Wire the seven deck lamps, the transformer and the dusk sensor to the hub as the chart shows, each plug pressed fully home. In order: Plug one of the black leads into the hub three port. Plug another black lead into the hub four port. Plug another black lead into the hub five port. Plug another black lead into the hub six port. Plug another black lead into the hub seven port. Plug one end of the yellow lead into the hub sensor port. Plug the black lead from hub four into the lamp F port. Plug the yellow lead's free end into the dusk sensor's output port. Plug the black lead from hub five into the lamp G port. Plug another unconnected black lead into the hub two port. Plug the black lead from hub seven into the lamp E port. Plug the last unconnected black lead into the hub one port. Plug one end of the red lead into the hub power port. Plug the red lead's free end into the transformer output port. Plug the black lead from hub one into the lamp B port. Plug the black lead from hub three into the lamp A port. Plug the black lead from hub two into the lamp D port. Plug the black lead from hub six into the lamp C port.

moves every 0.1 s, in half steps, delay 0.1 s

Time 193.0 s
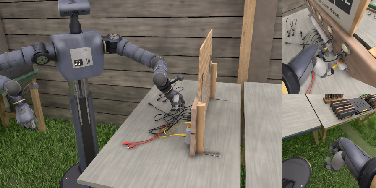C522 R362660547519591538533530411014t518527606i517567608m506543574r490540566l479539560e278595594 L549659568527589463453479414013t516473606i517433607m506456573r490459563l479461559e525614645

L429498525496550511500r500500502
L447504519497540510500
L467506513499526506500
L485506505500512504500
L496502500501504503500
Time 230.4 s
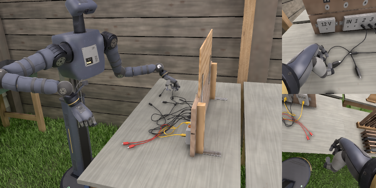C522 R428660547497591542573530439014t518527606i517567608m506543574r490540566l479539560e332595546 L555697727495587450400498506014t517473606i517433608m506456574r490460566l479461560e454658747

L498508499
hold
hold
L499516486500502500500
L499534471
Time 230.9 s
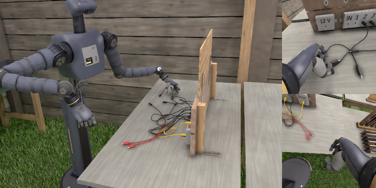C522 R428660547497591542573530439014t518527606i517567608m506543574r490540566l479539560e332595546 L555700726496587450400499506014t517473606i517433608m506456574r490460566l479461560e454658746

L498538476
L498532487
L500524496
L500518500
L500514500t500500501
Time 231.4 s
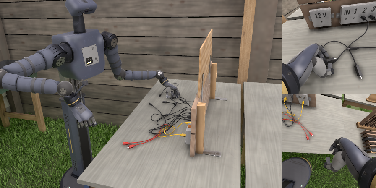C522 R428660547497591542573530439014t518527606i517567608m506543574r490540566l479539560e332595546 L554708722495587450400499507014t518473606i517433608m506456574r490460566l479461560e454660743

Lr500499501
L500512500t499500502
hold
Lt499501502i501504500
Lt499501501i501505500
Li501505500
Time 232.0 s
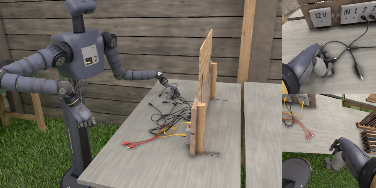C522 R428660547498591542574530439014t518527606i517567608m506543574r490540566l479539560e332595546 L554709722496587451400499507013t518473605i517433608m506456574r490460566l479461560e454660742

Li500505500
Li500505500
Li500505500
Li501505500
Li501505500
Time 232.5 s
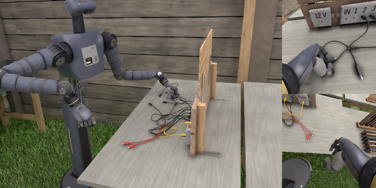C522 R428660547498591542573530439014t518527606i517567608m506543574r490540566l479539560e332595546 L554709722496587451400499507009t518473605i518442608m506456574r490460566l479461560e454660742

Li501505500
Li500505499
Lt500493499i501507496m500500499r500500499l500500499
Lt501484495i503514490m500500497r500500497l501500497
Lt502478491i505519485
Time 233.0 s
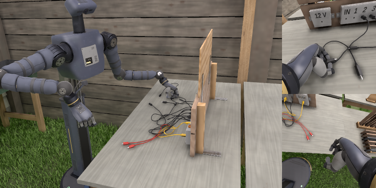C522 R428660547498591542573530439014t518527606i517567608m506543574r490540566l479539560e332595546 L554709722496587451400499507006t519472605i519446608m506457573r490460566l478461559e454660742

Lt501479490m500500497r500500497
Lt500479489i505521485m500500497r500500497l501500497
Lt500479488i505522484m500500497
Lm500500497r500500497
Lt500479487i505523483m500500497r500500497l500500498
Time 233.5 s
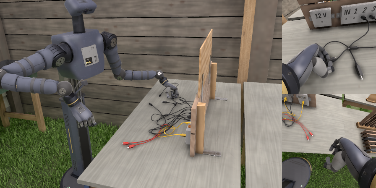C522 R428660547498591542574530439014t518527606i517567608m506543574r490540566l479539560e332595546 L554708722496587451400499507003t520468607i518445609m507456569r490460561l479461555e454660743

Lt500479488i505522483
L501508498t499484492i504516488m500500501r500499500l500499500
L501502498t498496497i501501496m500500505r500499504l500500503
L501500498t497504500i499490498m500500504r500500504
L501498498t497507501i499488498r500501503l500501503
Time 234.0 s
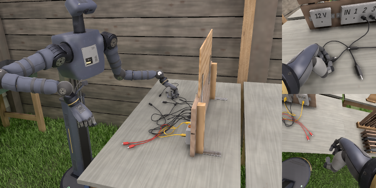C522 R428660547497591542573530439014t518527606i517567608m506543574r490540566l479539560e332595546 L554708722495587451400499507002t520467607i518443609m507457569r490460561l479461555e454660743

L500492500t497508502i498489499m499500504r500501503
L499484502t498506500i499495500l500500502
L499474509t500502499i500500501m500500503
L502468515t500499499r500499501
L503464518r500499501l500500501
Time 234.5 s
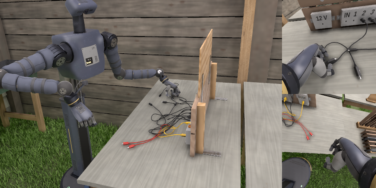C522 R428660547497591542573530439014t518527606i517567608m506543574r490540566l479539560e332595546 L554705722495587451400498507016t516475607i517432607m506457574r490461565l479461558e454660744

L502466515t501499500
L501478510
hold
hold
hold
L500514493500498500500
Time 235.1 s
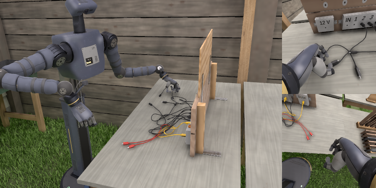C522 R428660547497591542573530439014t518527606i517567608m506543574r490540566l479539560e332595546 L555698726495587451400499507014t518474607i517433608m506456574r490460566l478461559e454658747

L498526487499494502500
L498532485499492502500
L499530486500492500500
L498530487500494500500
L501528491
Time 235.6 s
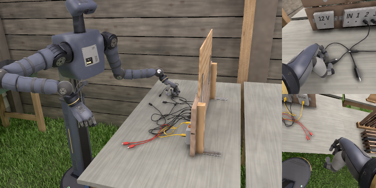C522 R428660547497591542573530439014t518527606i517567608m506543574r490540566l479539560e332595546 L554704723497587450400498503014t518474607i517433608m506456574r490460566l478461559e453660743

L500526496
L500520500
L497514501
hold
Lr499500501
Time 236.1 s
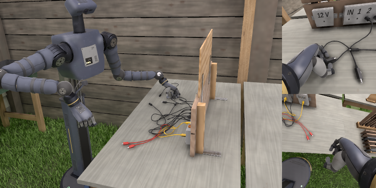C522 R428660547498591542573530439014t518527606i517567608m506543574r490540566l479539560e332595546 L555709721499587450400499501014t518474606i518433608m506456574r490460565l478461559e453661741

hold
Lt500496500i500504500
Lt499495500i500505500r500499501
hold
Li500504501
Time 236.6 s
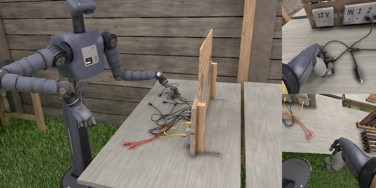C522 R428660547498591542573530439014t518527606i517567608m506543574r490540566l479539560e332595546 L555709722499587450400499501010t518471606i518436607m506456574r490460566l478461559e452661741

Lt499498500i500504501
Lt500498500i501505500
Lt500497500i501505500
Lt500498500i500501500
Lt500492496i501507496m500500499r500500499l501500499
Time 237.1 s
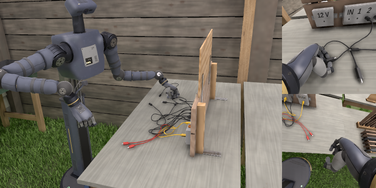C522 R428660547498591542573530439014t518527606i517567608m506543574r490540566l479539560e332595546 L555709722499587450400499501005t518469606i519441608m507456574r490460566l478461559e452661741

Lt501484492i503515491m500500497r500500497l501499498
Lt502478488i504520487l501499497
Lm500500497r500500497
Li504517489m500500497r500500497l501500498
Lm500500497l500500498
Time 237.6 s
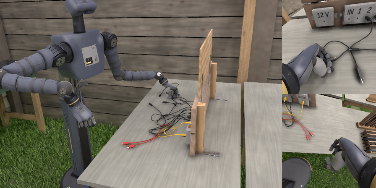C522 R428660547498591542573530439014t518527606i517567608m506543574r490540566l479539560e332595546 L555709722499587450400499501002t518467606i519444606m507456571r490460564l479460557e453661742

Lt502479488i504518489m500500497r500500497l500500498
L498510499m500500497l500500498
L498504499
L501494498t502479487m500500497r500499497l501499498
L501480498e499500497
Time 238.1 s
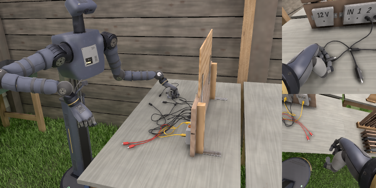C522 R428660547498591542573530439014t518527606i517567608m506543574r490540566l479539560e332595546 L555709722498587450400498501002t518466606i519443607m507456566r490460561l478460554e453661742

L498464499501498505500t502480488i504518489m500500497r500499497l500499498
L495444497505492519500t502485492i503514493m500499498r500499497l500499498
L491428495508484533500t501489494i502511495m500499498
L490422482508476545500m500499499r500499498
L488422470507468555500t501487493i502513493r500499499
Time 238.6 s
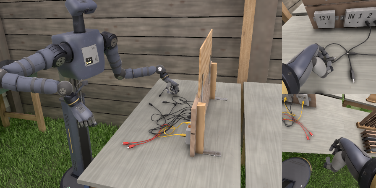C522 R428660547497591542573530439014t518527606i517567608m506543574r490540566l479539560e332595546 L554699721491587452401488497001t518466606i518443608m507456563r490458557l478459551e455659744

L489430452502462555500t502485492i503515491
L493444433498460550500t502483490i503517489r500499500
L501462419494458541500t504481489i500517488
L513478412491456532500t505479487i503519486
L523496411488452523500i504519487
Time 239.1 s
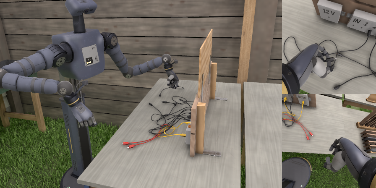C522 R428660547497591542573530439014t518527606i517567608m506543574r490540566l479539560e332595546 L551681706470577444425444464001t516466606i519443608m507455562r490457556l478458551e472657739

L532506412489450514500
L540514417494450506500
L549518425499448497500
L556524433503446490500t504481489i504517489
L559530440507448488500t504479487i504519487
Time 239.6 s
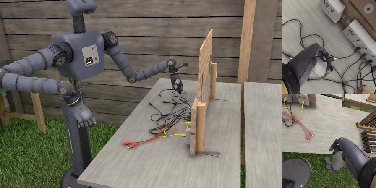C522 R428660547497591542573530439014t518527606i517567608m506543574r490540566l479539560e332595546 L562682683492570429455434440001t517465606i519443608m507455562r490457556l478458551e479660718

L556540452509458489500
L550548467510470492500
L535546481506482494500
L520536491
L508520498
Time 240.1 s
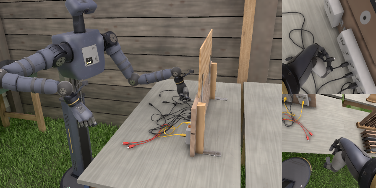C522 R428660547497591542573530439014t518527606i517567608m506543574r490540566l479539560e332595546 L577693671521574436474441424001t517465606i519443607m507455562r490457556l478458551e483659704

L503506502501500498500t504481489i504518489
Lt503485492i503514492r500499499l500499499
L499500502t503490495i502510495m500499499
Li502509495
hold
